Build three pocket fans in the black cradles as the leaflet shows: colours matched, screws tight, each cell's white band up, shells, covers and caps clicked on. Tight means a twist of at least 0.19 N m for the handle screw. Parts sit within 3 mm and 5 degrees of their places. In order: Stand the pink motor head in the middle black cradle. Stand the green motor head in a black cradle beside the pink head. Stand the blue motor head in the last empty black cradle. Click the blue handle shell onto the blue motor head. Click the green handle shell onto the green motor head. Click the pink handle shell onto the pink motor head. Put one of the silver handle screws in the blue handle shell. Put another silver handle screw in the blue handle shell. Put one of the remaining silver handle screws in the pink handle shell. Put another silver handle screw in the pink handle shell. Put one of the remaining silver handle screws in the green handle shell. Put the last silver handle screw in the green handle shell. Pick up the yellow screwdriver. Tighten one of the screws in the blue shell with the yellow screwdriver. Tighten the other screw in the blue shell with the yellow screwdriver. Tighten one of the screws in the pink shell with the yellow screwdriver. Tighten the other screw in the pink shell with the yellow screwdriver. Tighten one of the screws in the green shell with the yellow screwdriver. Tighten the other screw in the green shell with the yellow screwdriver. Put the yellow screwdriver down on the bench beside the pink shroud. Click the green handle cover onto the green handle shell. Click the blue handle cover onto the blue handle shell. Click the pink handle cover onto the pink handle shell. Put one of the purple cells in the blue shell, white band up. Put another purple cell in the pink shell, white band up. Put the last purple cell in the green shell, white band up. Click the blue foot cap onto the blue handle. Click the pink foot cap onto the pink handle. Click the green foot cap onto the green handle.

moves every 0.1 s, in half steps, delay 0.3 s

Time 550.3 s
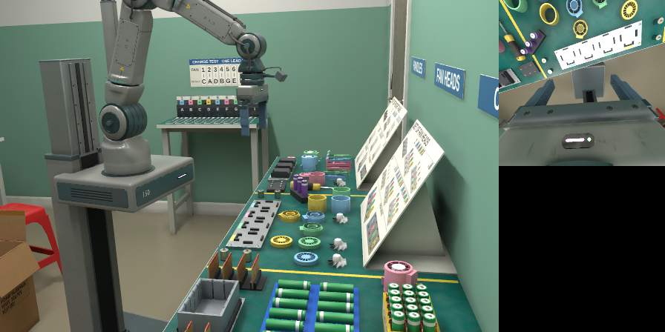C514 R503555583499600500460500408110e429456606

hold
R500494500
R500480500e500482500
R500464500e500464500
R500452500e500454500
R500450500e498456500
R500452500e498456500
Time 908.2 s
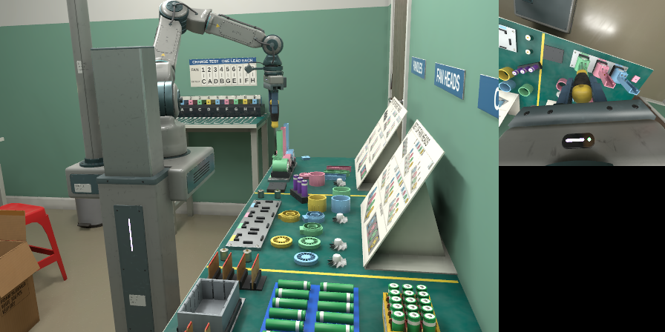C514 R521555677498600499465500594031e439467676

R506498497502380500500
R506500499500380500500
R506500501500380500500
R505500503500380500500e521480463
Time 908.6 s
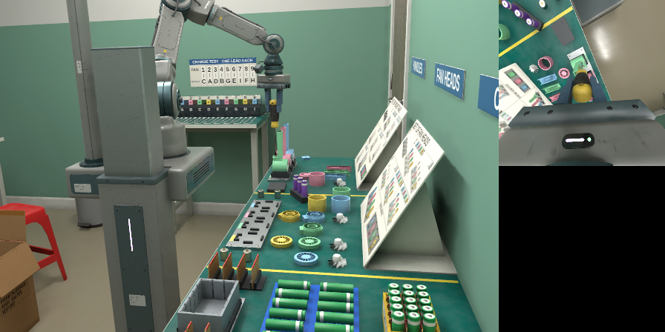C514 R522554676499600498406499534031e444458666

R504498501500380500500
R503500504500378500500
R503500504500380502500
R501500504500380502500
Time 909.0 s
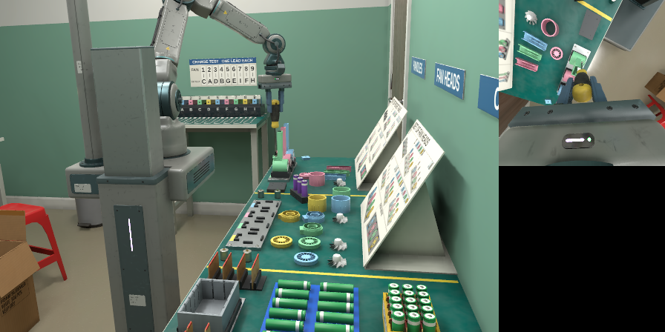C514 R523555676500600498413499450031e448454658

R501498506500380500500
R499498504500380500500
R499500504500380500500
R499500504500380502500
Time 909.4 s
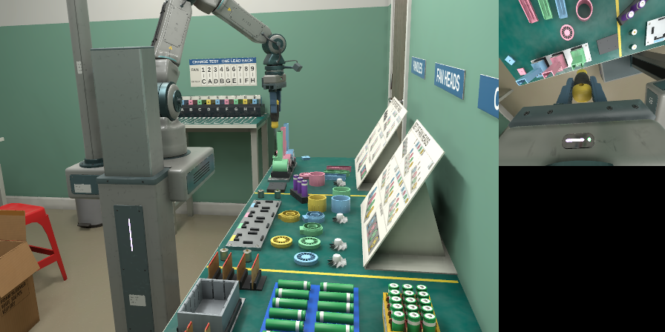C514 R523555677501600498483498401031e453450650

R497500505500378502500
R494500503500378500500
R494500501502380500500
R494500501500380500500
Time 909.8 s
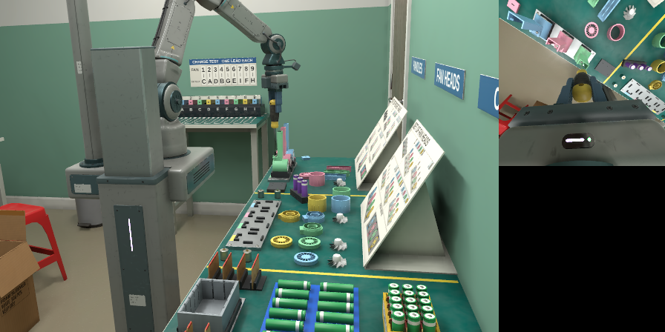C514 R523555678501600499564499424031e457448644

R496500499500380500500
R496500499500380500500
R495500497500380500500e508498487
R495500497500380500500
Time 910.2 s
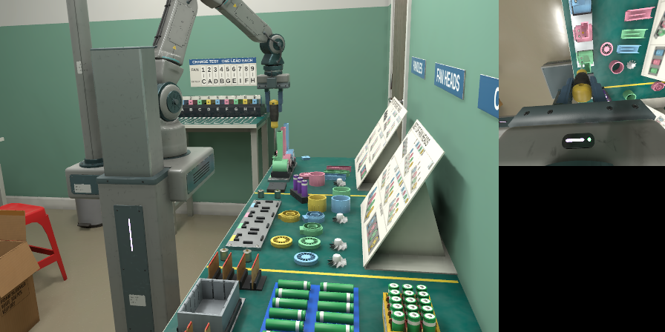C514 R522555679501600500600499501031e459447639

R497500496500378500500
R499500494500378500500
R499498494500380500500
R499500496500380500500
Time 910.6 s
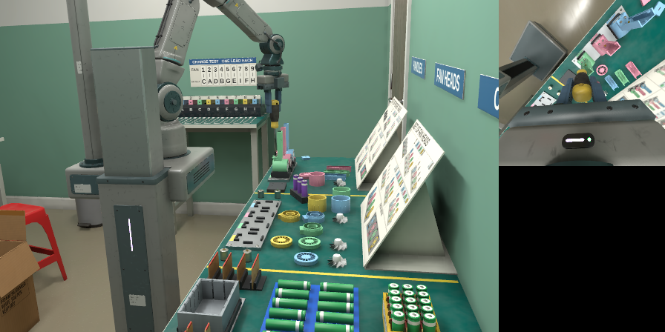C514 R521555678499600501564500577031e462447636

R501502496500388500500
R502506498500428500500
R500510498
R498510500500512498500
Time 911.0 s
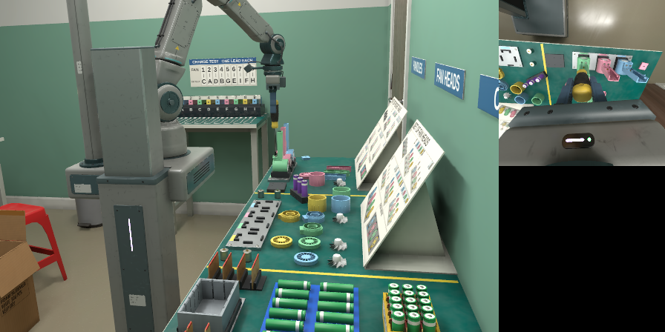C514 R521555677498600500483500598031e464447633

R500512502500532500500
R500512502500526500500
R500512500500512500500
R500512500
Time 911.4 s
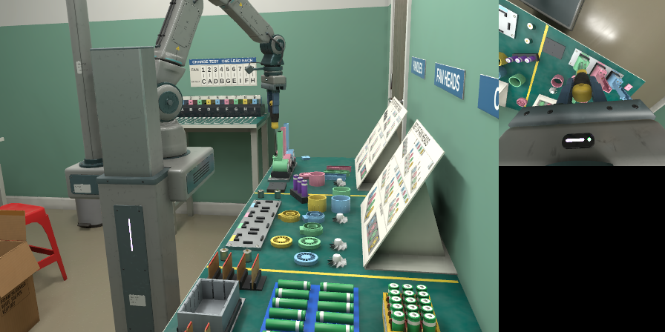C514 R521555677499600500468500595031e465447633

hold
R500512500500510500500
R500512502500550500500
R501512504500592500500
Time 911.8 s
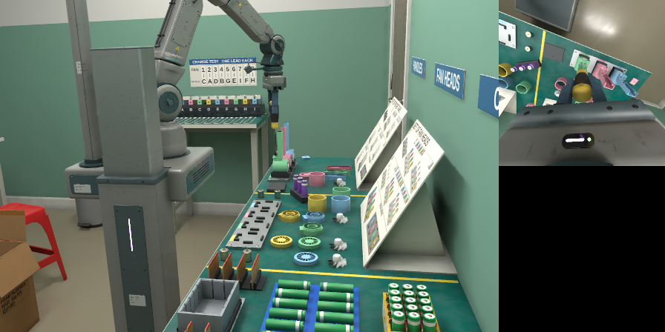C514 R521555677498600500476500597031e464447633

R501512506498616500500
R501512506498622500500
R503512504500622500500
R503512504500622500500
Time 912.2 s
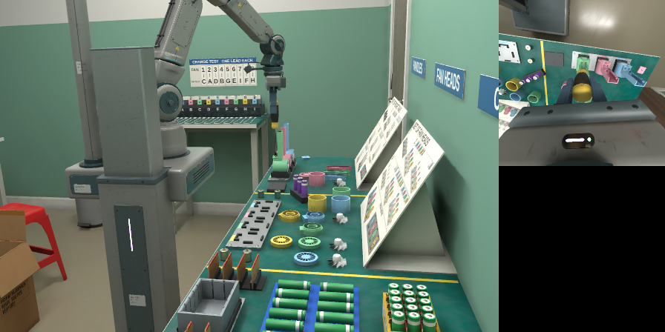C514 R521555678499600501517500598031e463447635

R505512503500622500500e486506530
R505512503498622500500
R504512501500622500500
R504512499500624500500
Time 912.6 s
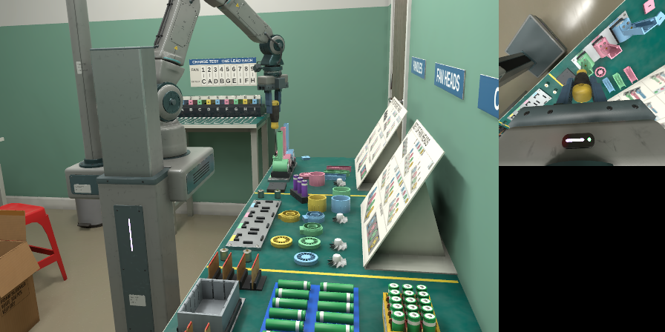C514 R521555678500600501586500552031e460447639

R504512497500624500500
R504512499500622500500
R504512497500622500500
R504512497500622502500
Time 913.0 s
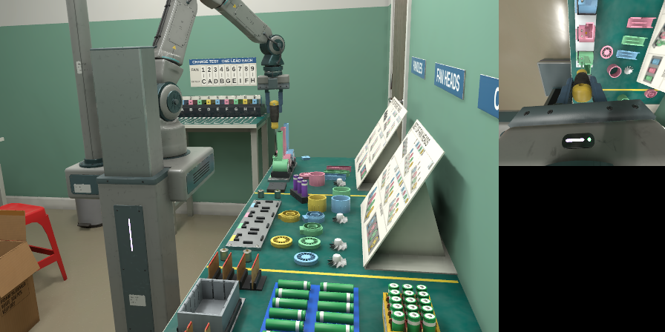C514 R522555679501600501595499469031e457448643

R501512496500622500500e483514539
R499512496500622500500
R497512496500624500500
R497512496500624500500
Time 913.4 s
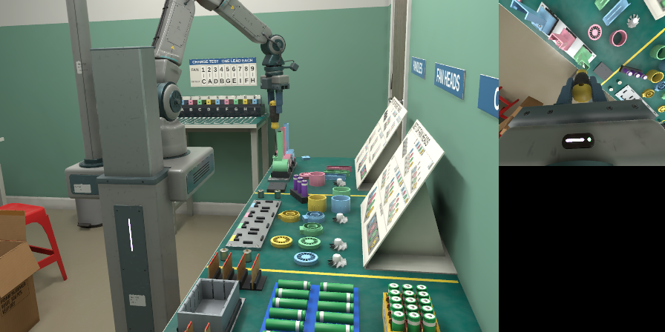C514 R523555678501600499539499408031e454450649

R497512496500622500500
R496512499500622500500
R496512499500622500500e476528548
R496512499500622500500
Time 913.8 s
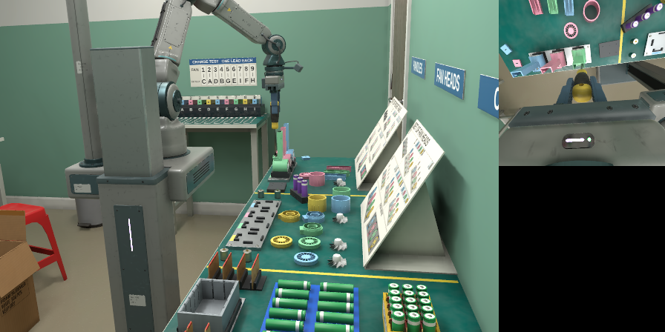C514 R523555677501600498456499410031e450452656

R494512501500622500500
R494512501500622500500
R494512503498622500500
R494512503498622500500
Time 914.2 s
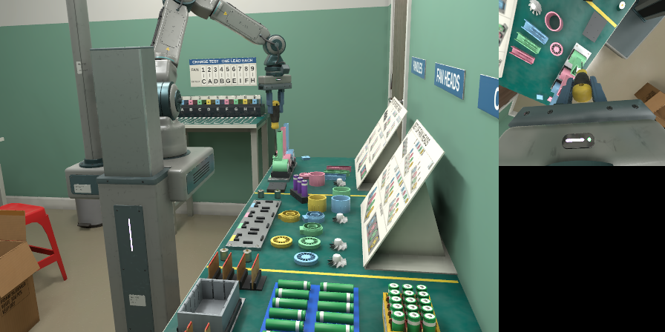C514 R522555676499600498403499474031e446457664

R495512505498622498500e476548556
R495514505498624498500e476552556
R497514505498624500500e479554553
R497512505498614500500
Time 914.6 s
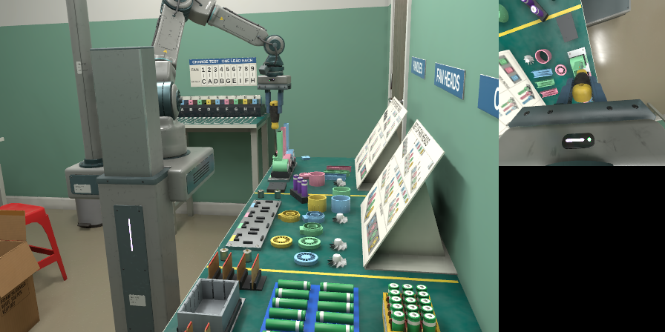C514 R521555676498600499417499556031e441464673

R499502504498574500500
R498494502498524498500
R500492498500462500500
R501494496500416500500
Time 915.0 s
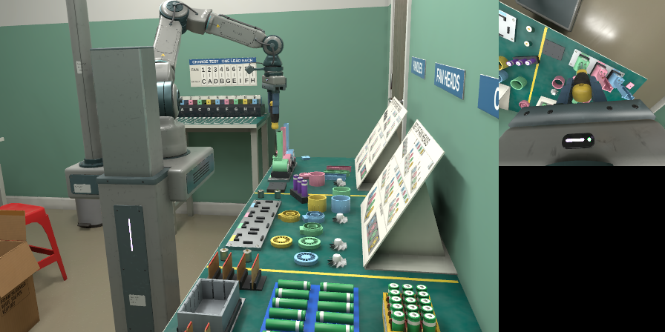C514 R521555677498600500483499598031e437473681

R503496495500392500500
R504498497500386500500
R504498497502384500500
R504500497502386500500
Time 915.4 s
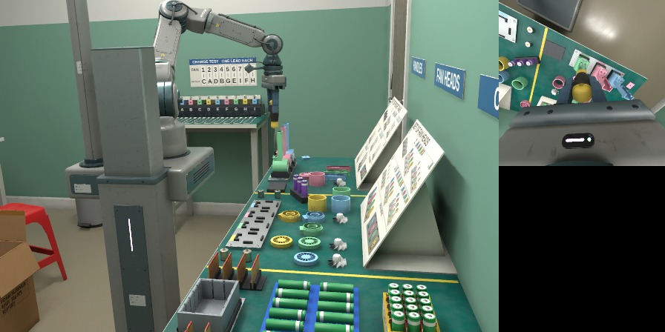C514 R521554677498600499450500587031e439467676

R504500499500386500500e521470461
R504500501500386500500
R505498503500386500500
R506498501500386500500
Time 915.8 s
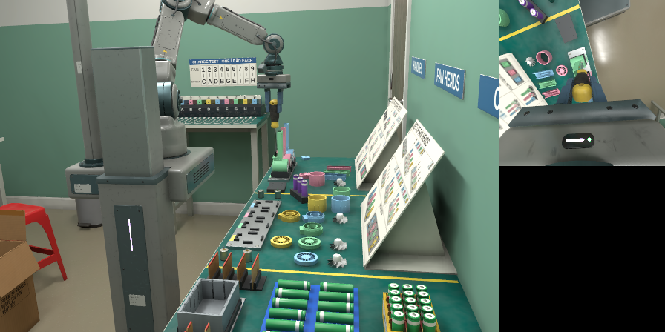C514 R522555676499600498402499522031e443459666

R504500501500386500500
R503500504500386502500
R503500504500386502500
R503500504500384500500
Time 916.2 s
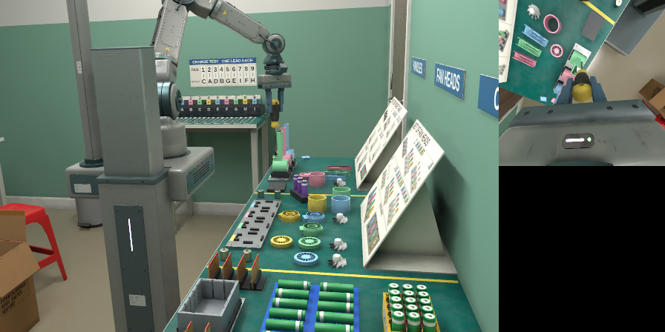C514 R523554676500600498418499442031e448453658

R501500504502384500500
R499500504500386500500
R499500504500386500500e513492478
R497500505500386500500
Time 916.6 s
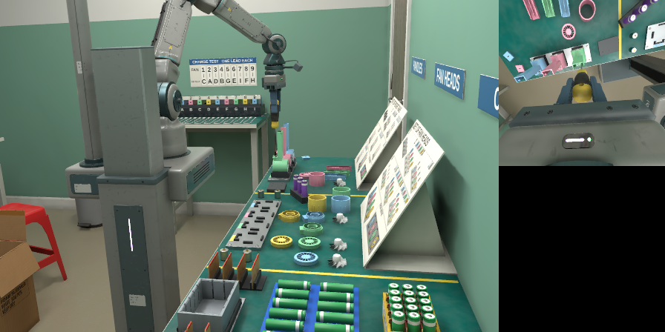C514 R523555677501600498488498401031e453450650

R495500505500386500500
R496500503500386500500
R496500503500386502500
R496500501500386502500
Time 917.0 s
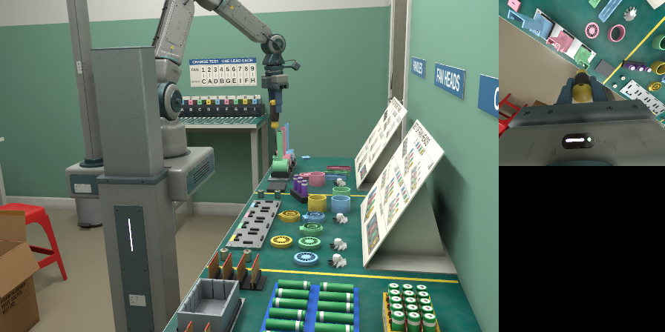C514 R523555678501600500565499424031e456448645

R496498499500386500500
R494500499500392500500
R496506501500430500500
R500510500500476500500
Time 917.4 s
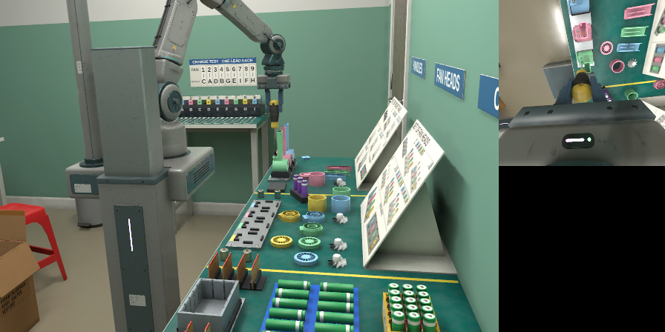C514 R522555679500600500600500496031e459447641

R500510500500514500500
R500510500500540500500
R502510500500572500500
R504510501500602500500
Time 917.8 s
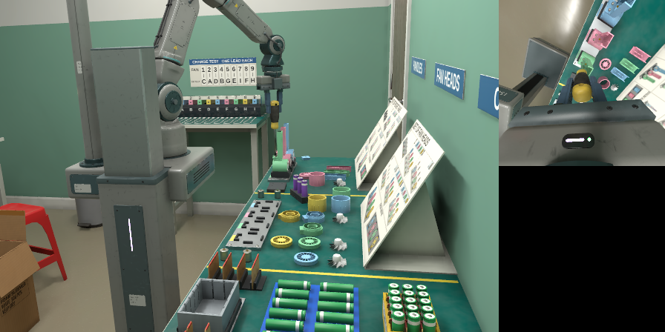C514 R522555679500600501594500535031e460447639

R506510499498618502500e486510532
R506510499498620502500e485512536
R504510497500620500500
R502510498500622500500
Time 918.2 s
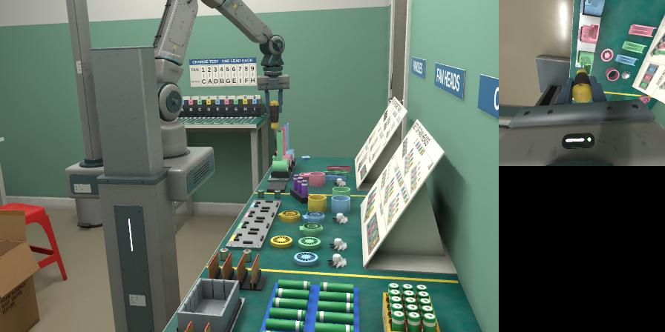C514 R522556679501600501598499480031e458448643

R501510496500622500500
R502510498498622500500
R499510496500622500500
R499510496500622500500e480518541
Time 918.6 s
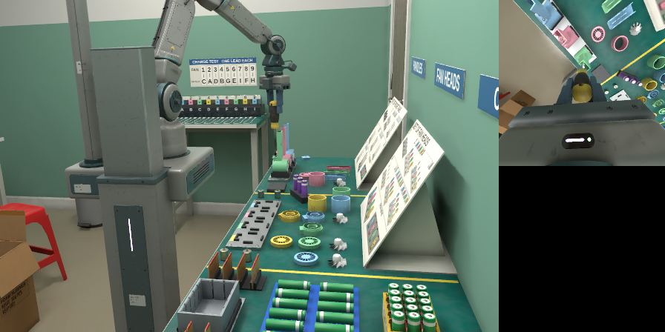C514 R523556678501600500550499414031e454450648

R499510496500622500500
R498510498498622500500
R496510499500620500500
R495510497500620498500
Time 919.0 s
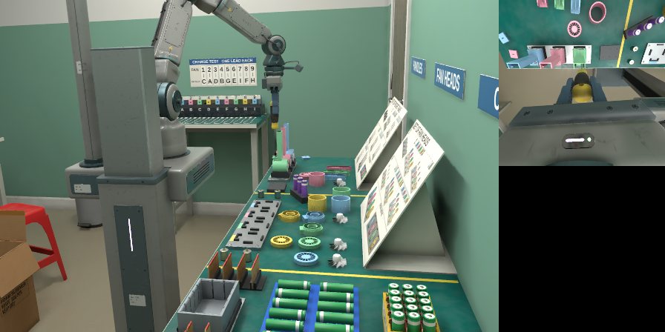C514 R523555677500600498468499405031e451453656

R496510499500622498500
R496510501500622500500e475534552
R496510501498622500500
R494510503498614498500
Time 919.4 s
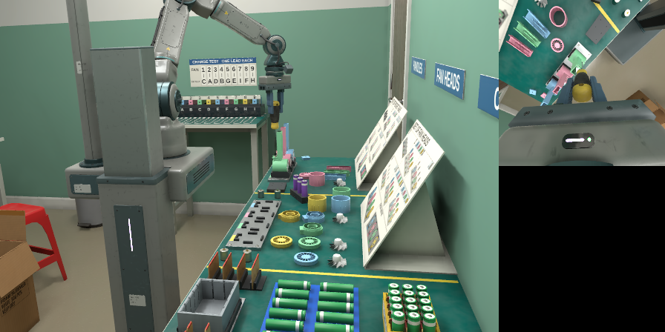C514 R522555676499600498408498461031e446457663

R496510503498574498500
hold
R502510500500510500500
hold
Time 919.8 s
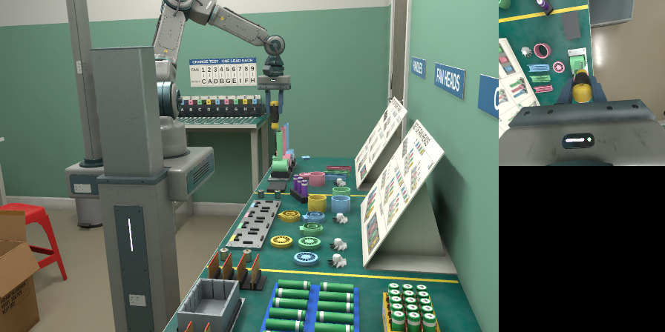C514 R521555676498600499408499539031e442463671

R500510502500506498500
R500510502500492498500
R502506502500480500500
R504500499500484500500
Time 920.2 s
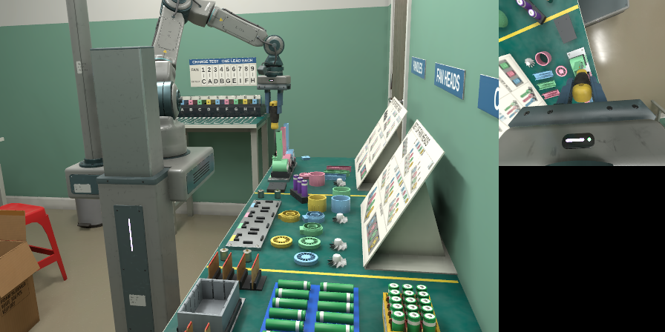C514 R521555676498600499409499542031e442463671

R502492500
R500484500
R498478500
R494466503
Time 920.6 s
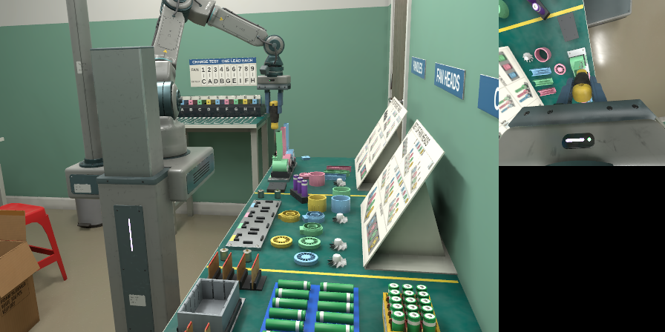C514 R522555676498600498405499532031e442461670

R488450504500498500500
R486430502500484498500
R490416501499470496500
R496408501497460494500
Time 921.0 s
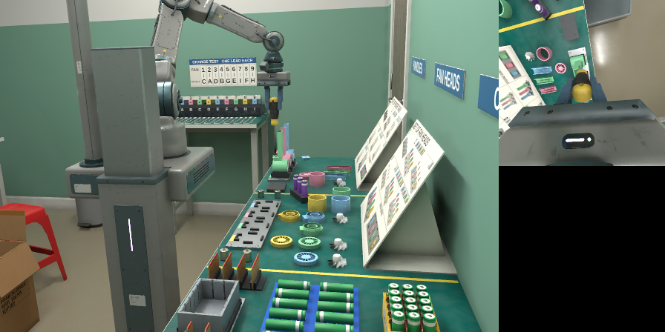C514 R521550677498600498405499532031e439459667

R498406500497452494500
R500408500497446494500
R502410498495444495500
R504414499495442493500e495476452
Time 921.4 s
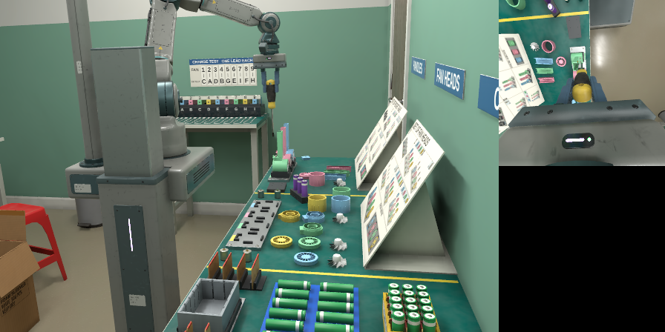C514 R519532677502600497400503510031e435451656

R504416499495440493500
R505418495493440493500
R510422488491440495500
R520430481489438495500
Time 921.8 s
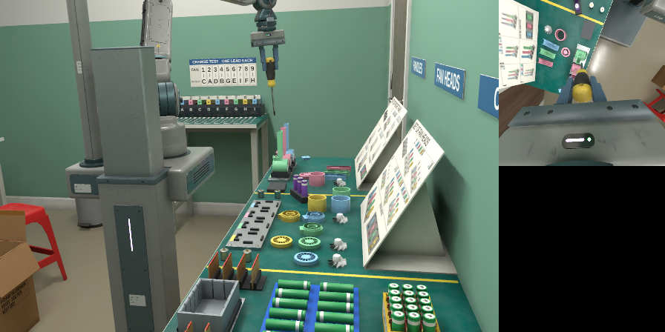C514 R520513677508600496405507468031e434445645

R527436474489438493500
R533446465489438493500
R538458456487438494500
R544472451485438494500
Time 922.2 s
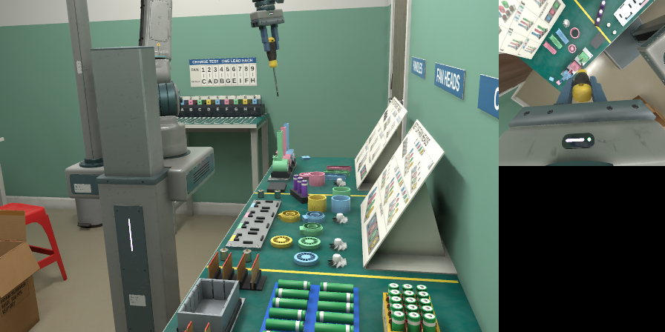C514 R523498674514599495429506430031e437442636

R545482449485438494500
R545490447485440496500
R545494447483440494500
R545498449481440495500
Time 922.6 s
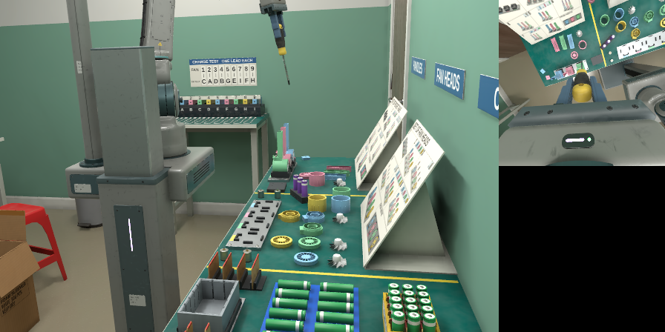C514 R531490665521598494467501406031e440440629

R546502451481438495500
R545508449481438497500
R543514449479440495500
R540524454479440495500
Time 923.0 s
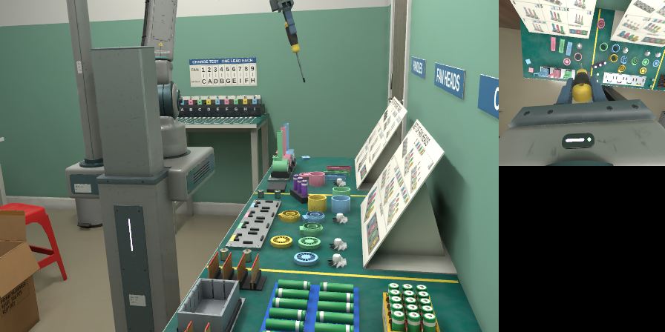C514 R540489654527596492510489401031e443440626

R537532458477440495500
R531542465475442495500
R526550472475442495500
R518558481475442497500
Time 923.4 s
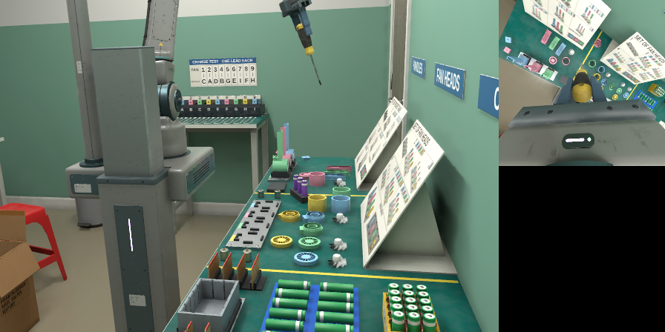C514 R549493644533594492551475417031e446440624

R512562486473442498500
R507564493471442496500
R503566495471442496500
R502566498471444498500
